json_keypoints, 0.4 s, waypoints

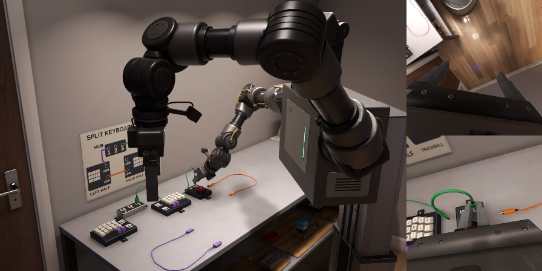R 396 -616 61, 48 -52 -71, -73 -68 0, 12. L 534 348 494, 0 0 -100, 0 100 0, 110. Base. Camera 487 1058 816, -7 -95 -30, -100 7 0
{"right": {"points": [338.7, -554.2, 146.0, 407.6, -605.2, 60.5, 384.2, -626.9, 60.6]}, "left": {"points": [533.8, 347.7, 614.4, 533.8, 412.7, 494.4, 533.8, 282.7, 494.4]}, "base": [0.0, 0.0, 0.000]}

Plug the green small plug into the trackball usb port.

{"right": {"points": [335.6, -553.6, 133.4, 400.2, -608.8, 48.1, 385.6, -622.4, 48.1]}, "left": {"points": [533.9, 347.6, 614.3, 533.8, 412.7, 494.4, 533.9, 282.7, 494.3]}}
